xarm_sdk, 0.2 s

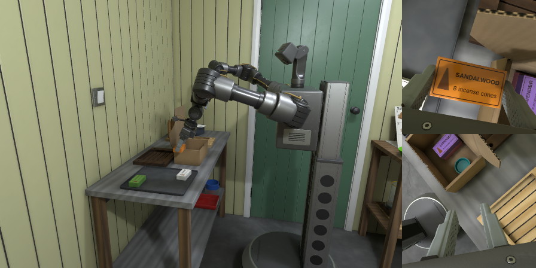R 597 -218 277, 7 44 -90, 90 -42 -14, 30. L 615 164 122, 43 5 -90, 11 -99 0, 83. Base. Camera 148 1344 522, 28 -93 -25, -96 -29 0
right.set_servo_cartesian([597.1, -218.3, 276.6, -171.2, -24.7, 61.0])
right.set_gripper_position(236)
left.set_servo_cartesian([615.3, 164.3, 122.2, -179.8, -25.4, 6.1])
left.set_gripper_position(641)
base.move(0.0, 0.0, 0.0)

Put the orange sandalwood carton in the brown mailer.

right.set_servo_cartesian([597.2, -218.0, 276.8, -171.2, -24.7, 61.0])
left.set_servo_cartesian([608.7, 113.3, 129.0, -179.8, -25.4, 5.1])
left.set_gripper_position(596)
